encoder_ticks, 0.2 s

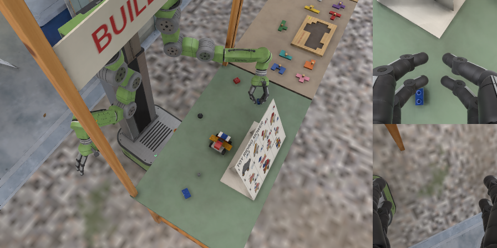R joints 84 -28 42 122 117 164 130, 158 -501 144, 20 -29 -94, -20 -95 24, 126, tips 18 -74 147, 18 74 147, -18 74 147, -18 -74 147. L joints 30 7 64 24 72 -110 44, 598 328 85, 35 -48 -81, -80 -60 1, 18, tips 18 17 146, 18 -17 147, -18 -17 146, -18 17 146. Torso joints 659. Base. Camera 801 -612 1387, -29 39 -87, 80 60 0
2998,1730,2530,3437,3379,3911,3522,126,18,-74,147,18,74,147,-18,74,147,-18,-74,147,2391,2122,2780,2325,2865,792,2551,18,18,17,146,18,-17,147,-18,-17,146,-18,17,146,659,0,0,2048

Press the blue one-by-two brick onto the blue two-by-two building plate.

2998,1730,2529,3438,3378,3910,3522,126,18,-74,147,18,74,147,-18,74,147,-18,-74,147,2432,2163,2714,2314,2856,839,2502,18,18,17,146,18,-17,147,-18,-17,146,-18,17,146,659,0,0,2048
